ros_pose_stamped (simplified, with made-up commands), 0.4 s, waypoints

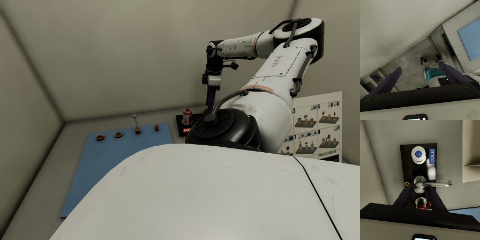R 65 -743 990, 0 0 -100, -13 99 0, 52. L 316 198 1378, 0 0 -100, 0 -100 0, 128. Base. Head -79 37. Camera 86 -86 1391, 15 -79 -60, -98 -18 0
right_pose: {position: {x: 0.0654, y: -0.7427, z: 0.9898}, orientation: {x: 0.063, y: -0.998, z: 0.000, w: 0.000}}
right_gripper: {position: 0.0522}
left_pose: {position: {x: 0.3162, y: 0.1983, z: 1.3779}, orientation: {x: 1.000, y: 0.000, z: 0.000, w: 0.001}}
left_gripper: {position: 0.1280}
base: {forward: 0.0000, left: 0.0000, turn_left: 0.000}
head: {pan: -1.387, tilt: 0.640}

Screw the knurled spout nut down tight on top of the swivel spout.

right_pose: {position: {x: 0.0656, y: -0.7427, z: 0.9905}, orientation: {x: 0.069, y: -0.998, z: 0.000, w: 0.000}}
right_gripper: {position: 0.0292}
left_pose: {position: {x: 0.3163, y: 0.1984, z: 1.3779}, orientation: {x: 1.000, y: 0.000, z: 0.000, w: 0.001}}
base: {forward: -0.0002, left: 0.0000, turn_left: 0.000}
